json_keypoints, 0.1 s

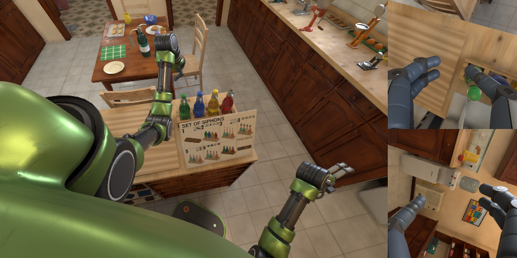R 513 -438 249, 64 -73 -24, 42 7 91, 80, tips 0 -49 145, 12 47 146, -12 48 146. L 640 446 329, -3 37 -93, 75 -61 -27, 37, tips 0 28 145, 12 -26 146, -12 -26 147. Base. Camera 96 31 885, 47 24 -85, 45 -89 0
{"right": {"points": [435.9, -350.1, 277.6, 491.8, -441.4, 203.7, 533.6, -434.2, 294.3], "thumb": [0.0, -49.4, 145.3], "index": [11.5, 47.4, 146.1], "middle": [-11.5, 48.0, 146.5]}, "left": {"points": [643.3, 401.3, 440.5, 661.1, 429.0, 321.7, 618.9, 463.5, 336.9], "thumb": [0.0, 27.6, 145.4], "index": [11.5, -25.7, 146.4], "middle": [-11.5, -26.4, 146.8]}, "base": [0.0, 0.0, 0.000]}

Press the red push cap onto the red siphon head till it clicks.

{"right": {"points": [435.9, -350.1, 277.6, 491.7, -441.3, 203.4, 533.7, -434.2, 294.4], "thumb": [0.0, -50.0, 145.3], "index": [11.5, 47.8, 146.1], "middle": [-11.5, 48.7, 146.3]}, "left": {"points": [644.2, 414.7, 434.4, 663.9, 451.6, 318.5, 629.6, 491.4, 339.1], "thumb": [0.0, 28.0, 145.5], "index": [11.5, -25.7, 146.1], "middle": [-11.5, -25.9, 146.8]}, "base": [0.0, -0.1, 0.000]}
